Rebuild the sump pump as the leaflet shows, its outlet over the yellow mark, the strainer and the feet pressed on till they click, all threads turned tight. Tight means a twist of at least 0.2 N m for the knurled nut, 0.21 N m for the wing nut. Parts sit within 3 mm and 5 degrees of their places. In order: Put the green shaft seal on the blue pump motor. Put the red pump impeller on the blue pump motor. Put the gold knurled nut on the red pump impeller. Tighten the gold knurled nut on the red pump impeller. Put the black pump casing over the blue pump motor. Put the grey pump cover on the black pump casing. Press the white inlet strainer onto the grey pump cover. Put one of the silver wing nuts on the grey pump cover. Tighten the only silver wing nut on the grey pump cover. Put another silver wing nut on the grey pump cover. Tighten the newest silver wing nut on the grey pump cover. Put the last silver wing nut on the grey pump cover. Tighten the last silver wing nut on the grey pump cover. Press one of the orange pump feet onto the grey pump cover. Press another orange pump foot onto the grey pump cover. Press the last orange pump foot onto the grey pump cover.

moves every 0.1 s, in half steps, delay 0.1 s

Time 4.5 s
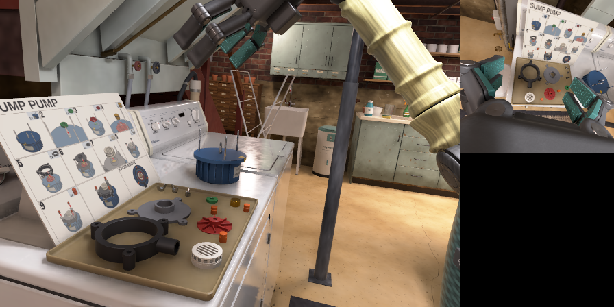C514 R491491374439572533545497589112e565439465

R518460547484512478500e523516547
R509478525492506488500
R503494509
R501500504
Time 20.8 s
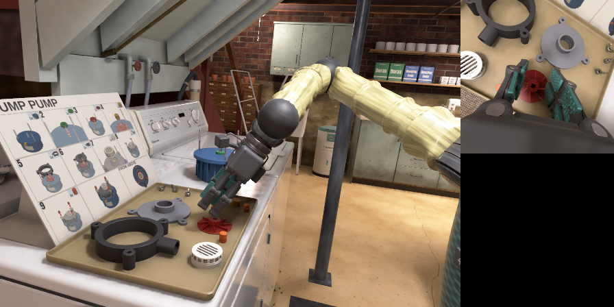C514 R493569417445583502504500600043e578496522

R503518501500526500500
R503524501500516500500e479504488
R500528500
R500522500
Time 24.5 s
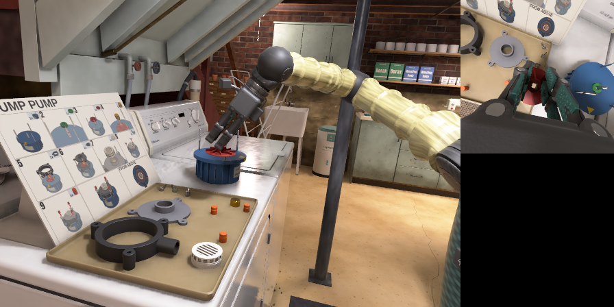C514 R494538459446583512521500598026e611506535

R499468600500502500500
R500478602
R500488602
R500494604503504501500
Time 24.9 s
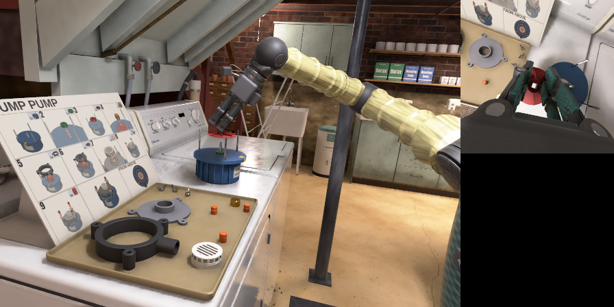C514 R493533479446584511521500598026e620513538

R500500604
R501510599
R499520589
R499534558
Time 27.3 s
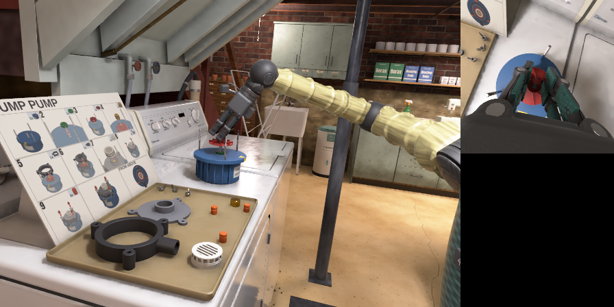C514 R493546507446583513523499597026e633529541

hold
R499512498
R499524498
R500528500
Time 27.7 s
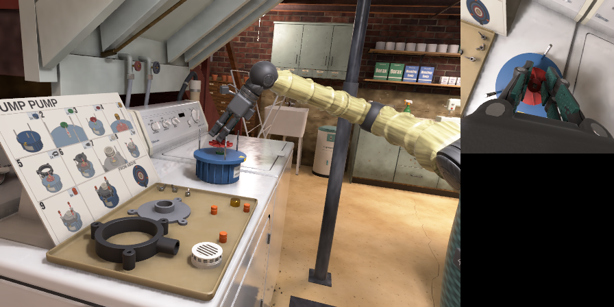C514 R493548507446583513523499597026e633529541

R502524499
R501518497
R499512498
R499506498
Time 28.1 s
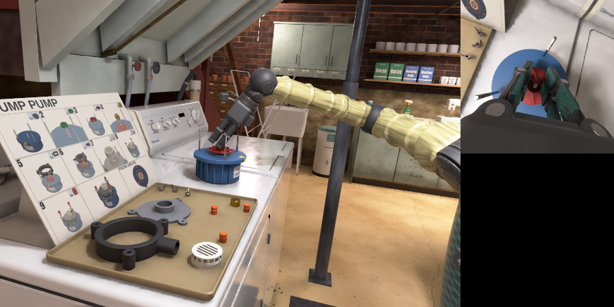C514 R493553508446583513523499597026e634531541

hold
hold
R499502498500500500517
hold
hold
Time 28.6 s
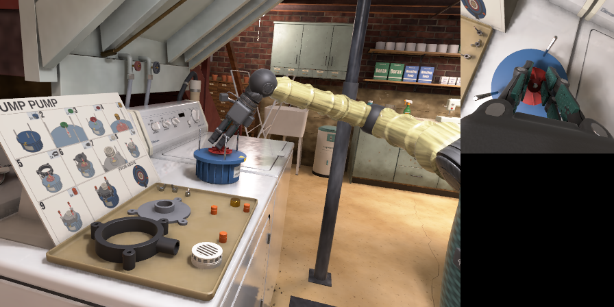C514 R493553508446583513523499597027e634531541

hold
R501490497
R501468497
R501448497
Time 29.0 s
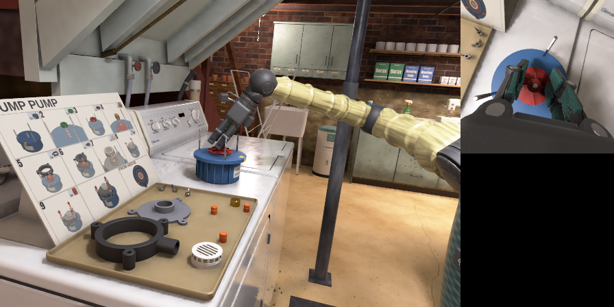C514 R493552507446583513523500597044e634531541

R501436497
R505440479498502494496
R512452445493504486500
R517472416492506477500
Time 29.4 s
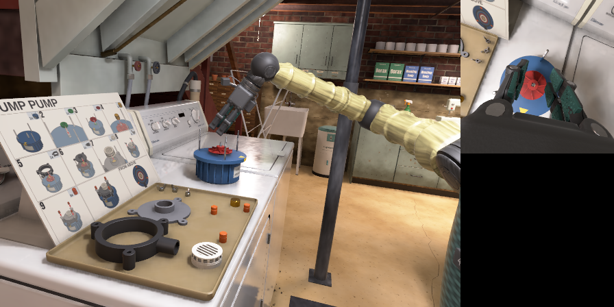C514 R494538504449585512524500597041e629523540

R522492399491508474500e443438488
R526510391490508472500e440448487
R526528391489508470500e442446484
R524544400490508472500e443454484
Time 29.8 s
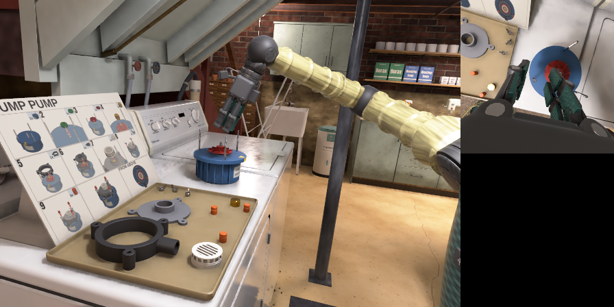C514 R498536486464593509529502596040e620514538

R523560409491506474500e448464484
R522572416491506475500
R520578419492506477500
R519580421492506477500
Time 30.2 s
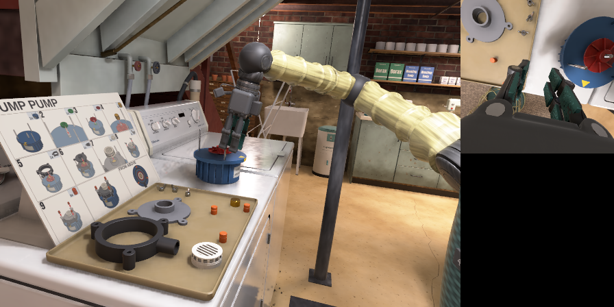C514 R504550464485599504535501594040e606505534

R519582426493506479500
R514576442495506485500
R509566465497504491500
R505552485
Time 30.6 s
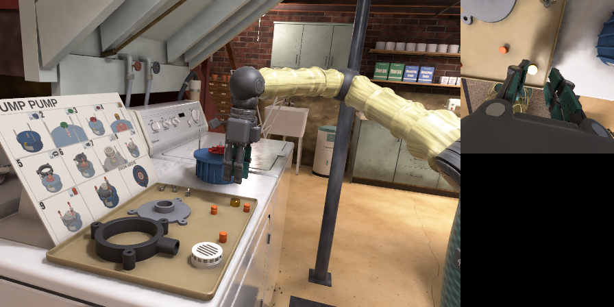C514 R507566450499600501539500592040e596502531

R502536495497500499500
R501522497
R499512498
R500508500
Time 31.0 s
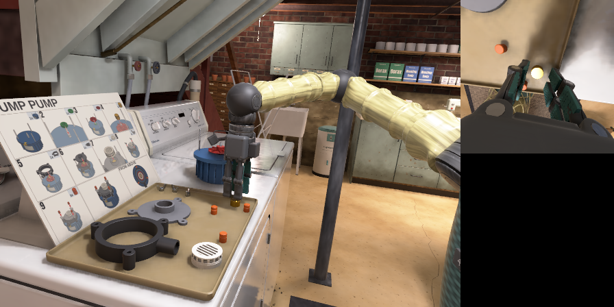C514 R508573449500600500539500592040e595504531

hold
hold
hold
hold
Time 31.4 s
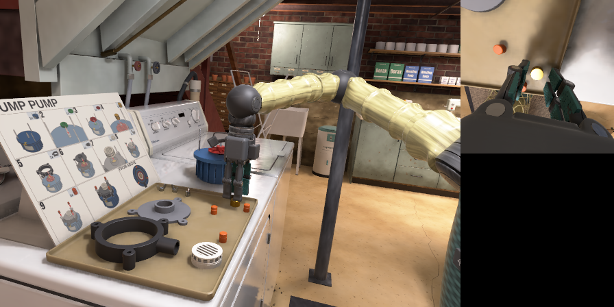C514 R508573449500600500539500592040e595504531

hold
R501512497
R501522497
R500526500
R500524500
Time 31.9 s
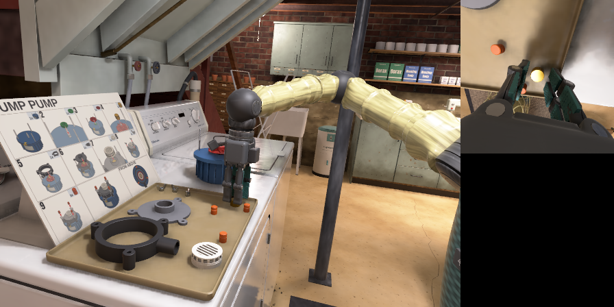C514 R508576449500600500539500592040e595505531

R501518497
R501508497502498499500
hold
R499502498500500500500
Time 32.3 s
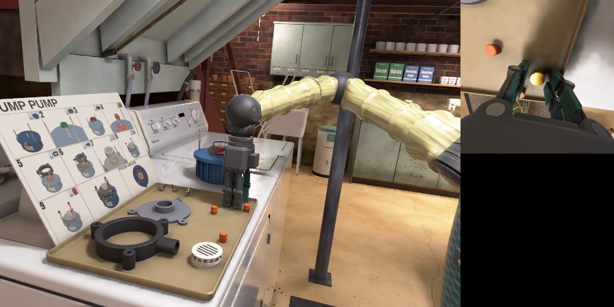C514 R508579449500600500539500592040e594505531

R500502500500500500471
R500502500500500500500
hold
hold
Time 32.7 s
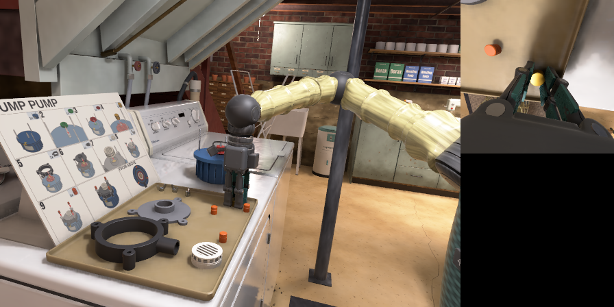C514 R508579449500600500539500592023e594505531

R500498500
R500484500
R499468498e508498504
R501460497e507494502
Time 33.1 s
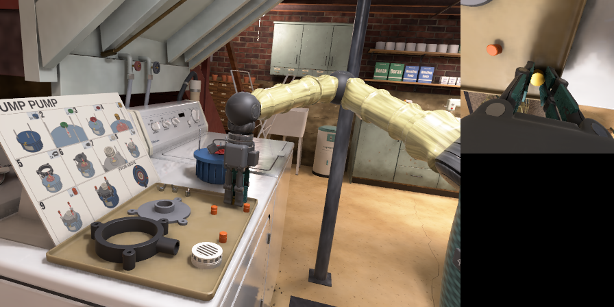C514 R508576449500600500539500592022e595505531

R501466497
R499480498
hold
hold
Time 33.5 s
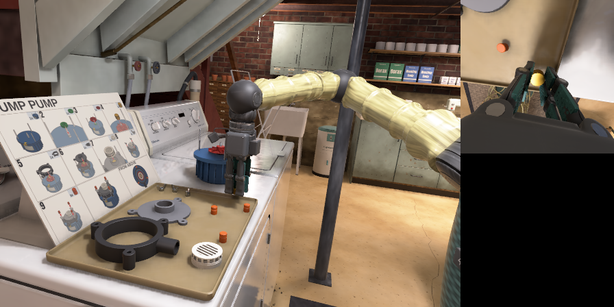C514 R508571449500600500539500592022e595504531

hold
R498480507
R497456520500502500500
R492436539500504500500
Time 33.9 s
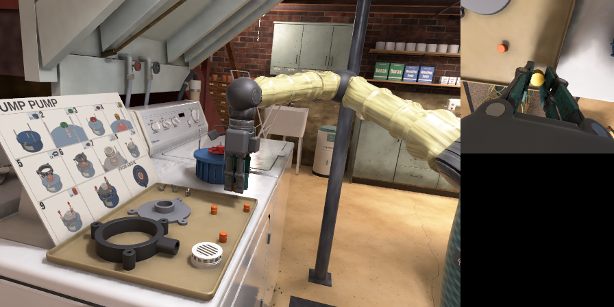C514 R507568450500600500539500592022e596503531

R489426553
R487420560500504500500
R486422562
R484428569502504499500
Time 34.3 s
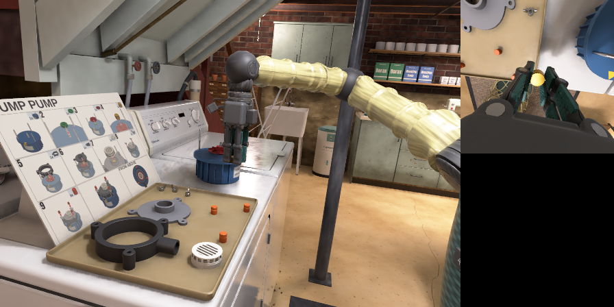C514 R505551462500600499542501591022e602502532

R483436578502506499500
R482452587503506501500
R480468594503506501500e515510505
R477484599502506499500e511516507
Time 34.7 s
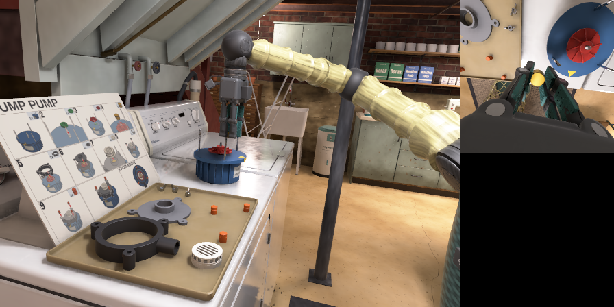C514 R501537483500600500546501589022e608503534

R476496602502506499500
R479508596503506501500
R483518584503506501500
R489534553
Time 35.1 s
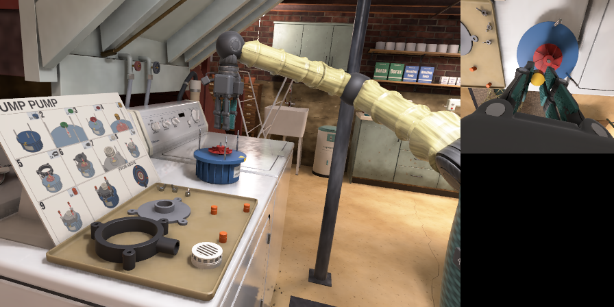C514 R496538504500600499550501587022e610506535

R493546524
R498540507
R500526500
R499516498500502500500
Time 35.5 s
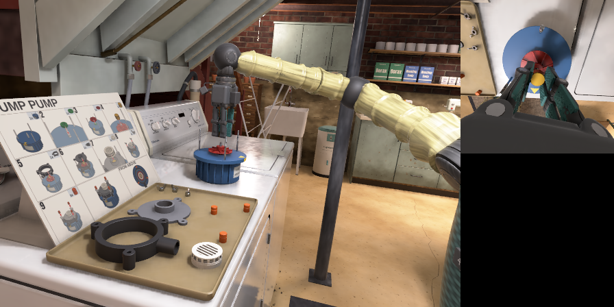C514 R495546507500600500550500587022e611509536

R499510498
hold
hold
hold
hold
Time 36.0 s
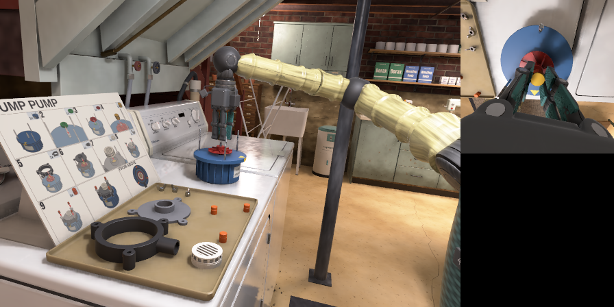C514 R495547507500600500551500586022e611509536

hold
R501506497
R499512496
R499512498
R499510498
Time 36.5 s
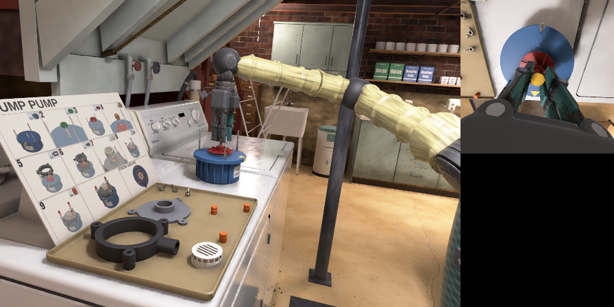C514 R495549507500600500551500586022e611510536

R501510497
R501508497
R501506497
hold
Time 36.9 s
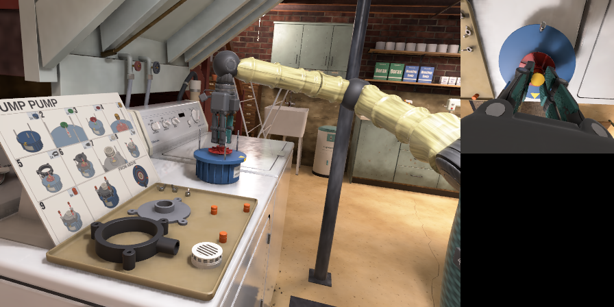C514 R495551507500600500551500586022e611510536

hold
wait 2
R499506498
R499510498
hold
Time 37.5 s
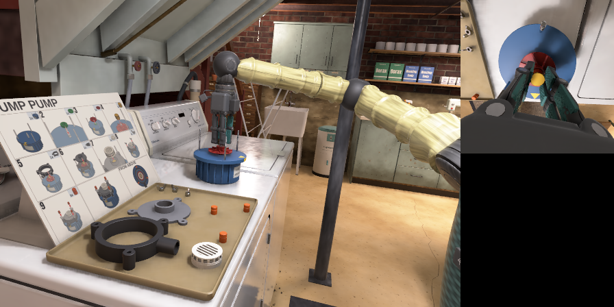C514 R495551507500600500551500586022e611510536

R501504497
hold
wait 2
Re501488497
Re505478496
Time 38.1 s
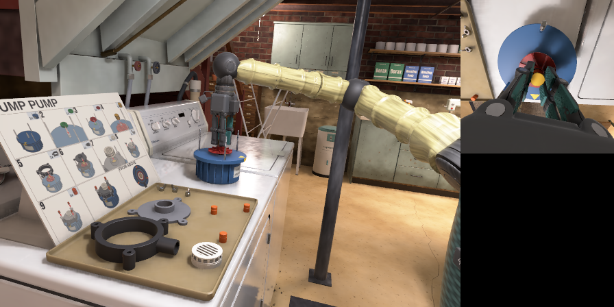C514 R495552507500600500551500586022e611510536

Re504474494
Re502472493
Re504468492
Re504470492
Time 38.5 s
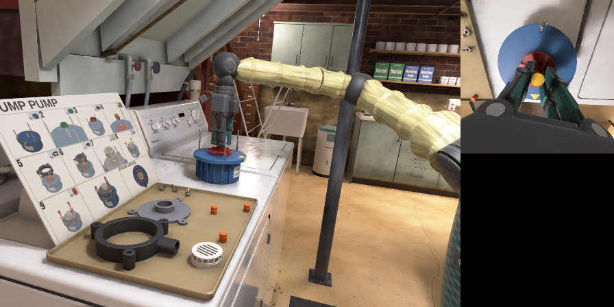C514 R495552507500600500551500586022e612505535

Re504470492
Re503468490
Re505464490
Re504462488
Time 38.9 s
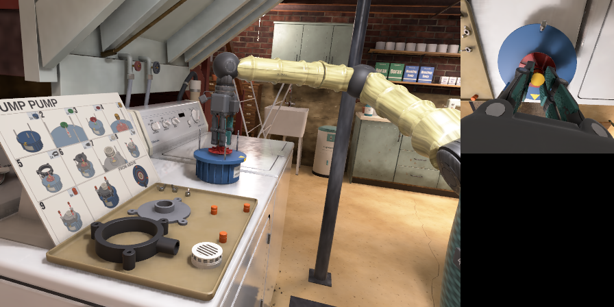C514 R495552507500600500551500586022e613497533

Re502462487
Re504462486
Re503458484
Re502456482
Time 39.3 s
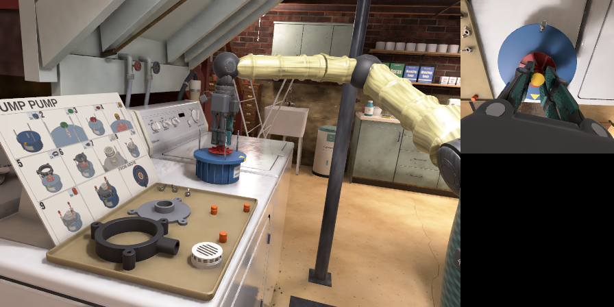C514 R495552507500600500551500586022e613491531

Re502454480
Re501452478
Re498452477
Re498452475
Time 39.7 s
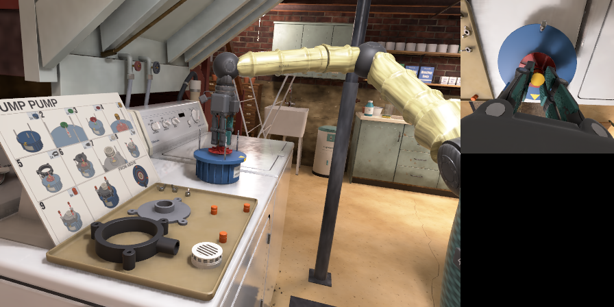C514 R495552507500600500550500586022e613478525

R502504499500506500500e497452473
R502504499500544500500e496454472
R502504499499584498500
R501502497499600498500
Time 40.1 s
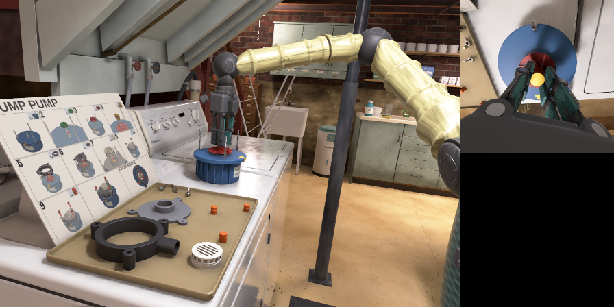C514 R495552507500600500569500573022e613471521

R502502499500602500500
R502502499500604500500
R502502499500604500500
R502502499500604500500
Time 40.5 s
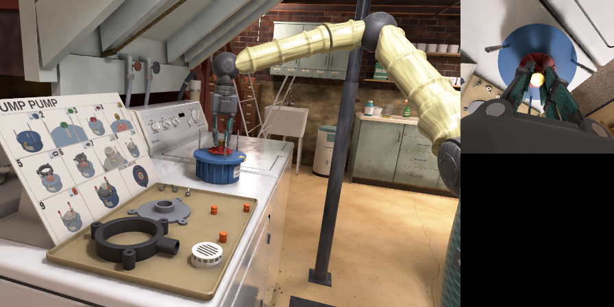C514 R495552507500600500600500503022e610461514

R502502499500604500500
R504502499500604500500
R504502501499604498500
R504500501499604498500
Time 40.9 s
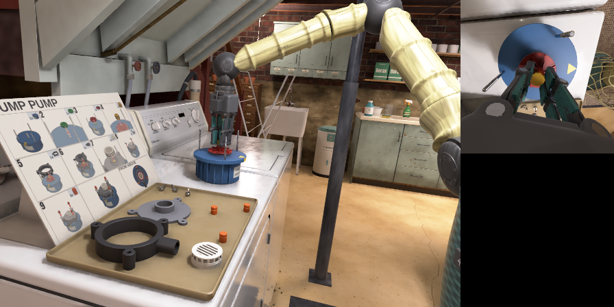C514 R495552507499600500573500432022e607449503

R504500501499596498500
R504500501501560497500
R504500501501522497500
hold
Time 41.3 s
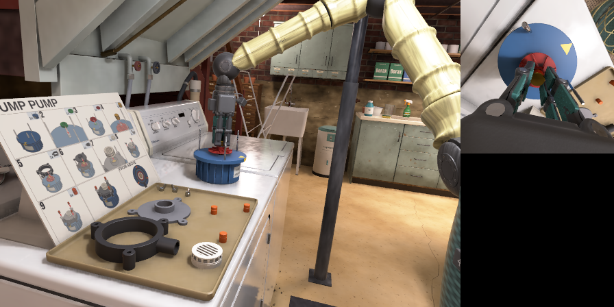C514 R494552507499600500526500403022e602440492

hold
R504500501500500500514
hold
hold
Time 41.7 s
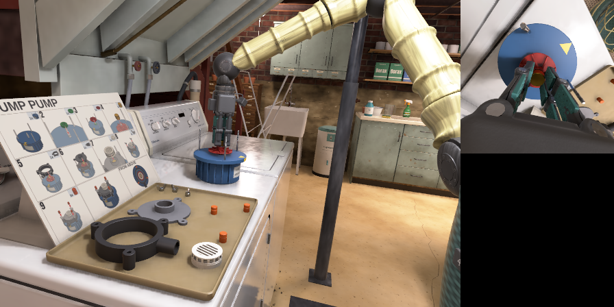C514 R495552507499600500525500403030e602440492

hold
R499502496501472497500
R499502496502426499500
R499502498500396500500
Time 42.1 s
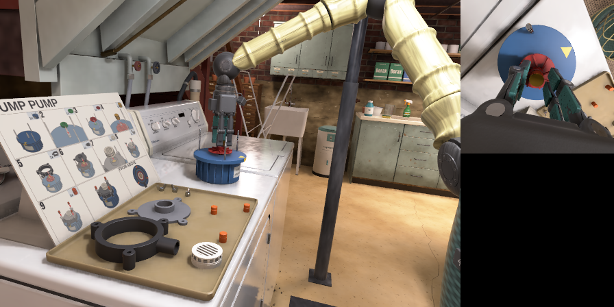C514 R495552507500600500541500409036e602441493

R500504500500386500500
R499504498500384500500
R499502496500386500500
R501500497500388500500
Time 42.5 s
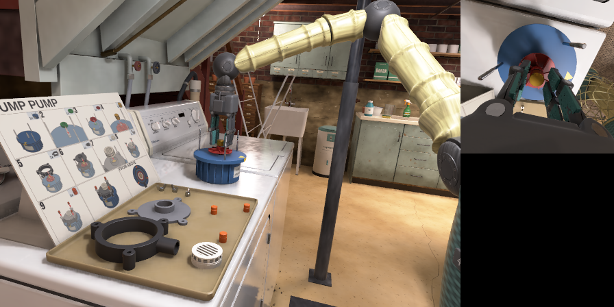C514 R495552507500600500596500472036e608453507

R502502499500388500500
R500502500500390500500
R499502498500392500500
R501502497500392500500
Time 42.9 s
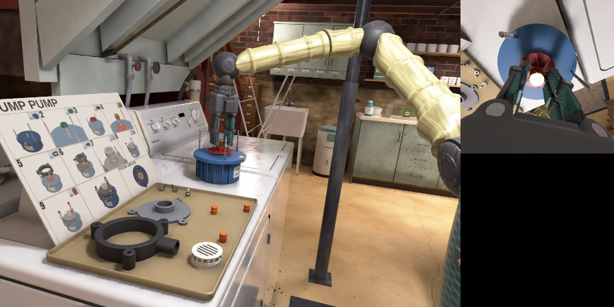C514 R495552507500600500585500553036e612466518

R501502497500392500500
R499502498500394500500
R499502498500396500500
R499502498500396500500
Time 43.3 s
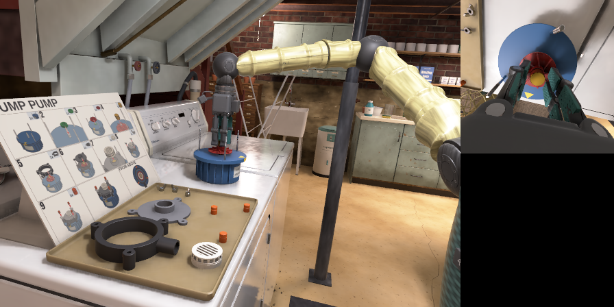C514 R495552507500600500509500600036e613478525

R499502498501396502500
R501502497500396500500e502552525
R501502497500396500500
R500502500500398500500
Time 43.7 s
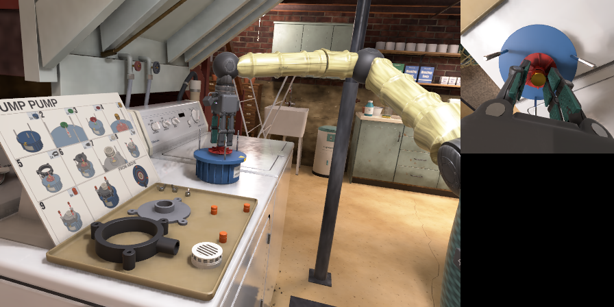C514 R495552507500600500443500582036e613486529

R499500498500400500500
R501500496500402500500
R501500496500400500500
R499502498500400500500
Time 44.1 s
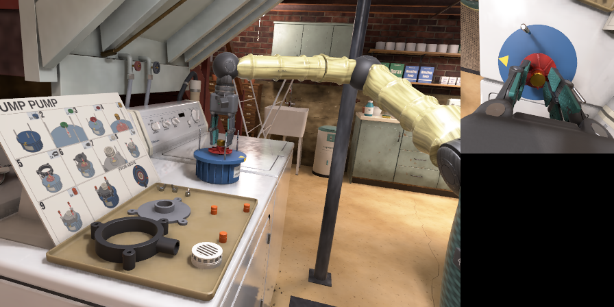C514 R495552507500600500402500519036e613491531

R500504500501400502500
R500502500501400502500
R501500497502400499500
R499500498502400499500
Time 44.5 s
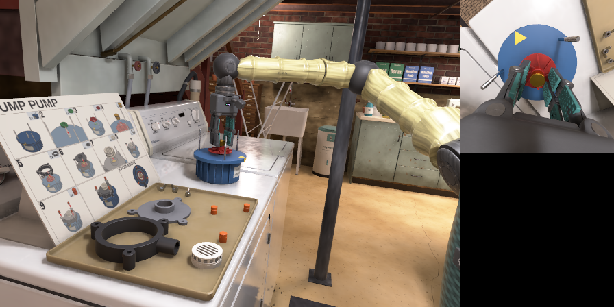C514 R495552507500600500422500438036e613496532

R499502498500400500500
R501502497500414500500
R501502497500452500500
R499500498500486500500
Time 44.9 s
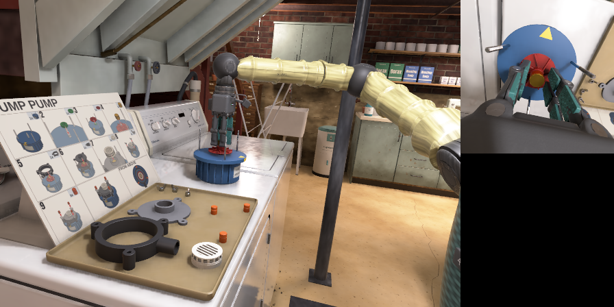C514 R495552507500600500468500405036e613498533

hold
hold
R501500497500500500474
hold
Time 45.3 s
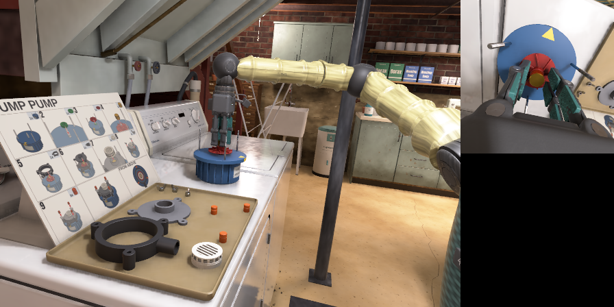C514 R495552507500600500471500404036e613498533

hold
hold
R501500497500514500500
R501500497500552500500
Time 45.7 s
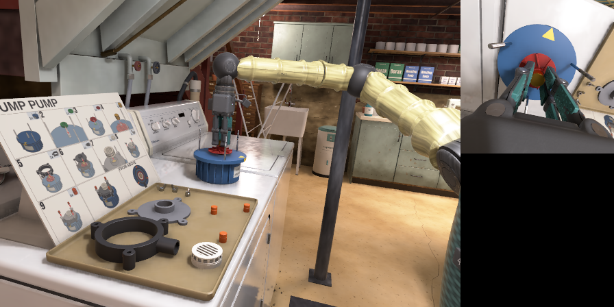C514 R495552507500600500469500405022e613498533

R501500497500584500500
R501502497500598500500
R501502497500600500500
R501502497500600500500
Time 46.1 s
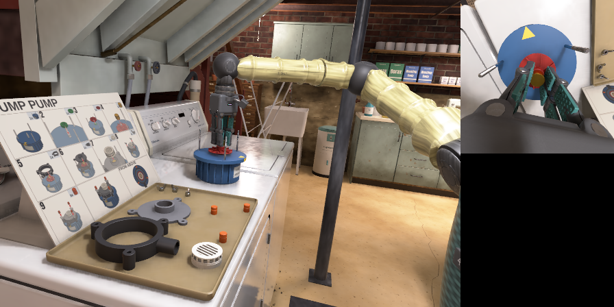C514 R495552507500600500419500441022e613496533

R501502497500600500500
R501502497500600500500
R501502497500600500500
R502502499500600500500
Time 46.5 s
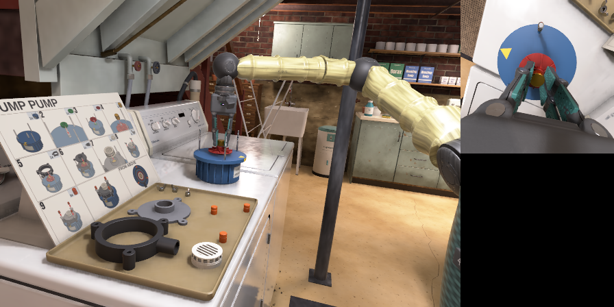C514 R495552507500600500403500523022e613492531

R502502499500600500500
R502502499500600500500
R502502499498602501500
R504502499498604501500
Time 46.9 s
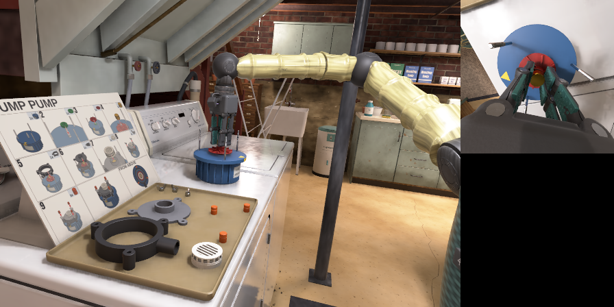C514 R495552507500600500438499578022e613489530

R504502499499604498500
R503502497499604498500
R503502497499604498500
R503502497499606498500
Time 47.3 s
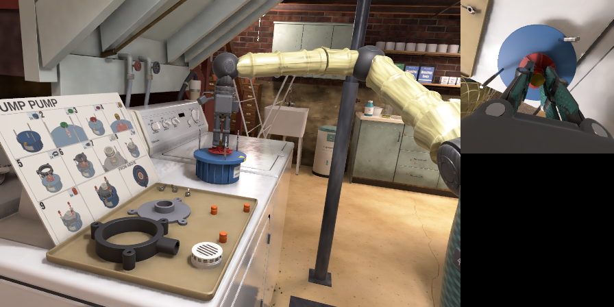C514 R495552507500600500523500597022e613482527

R503502497500604500500
R503502497500604500500
R503502497500606500500
R503502497500606500500
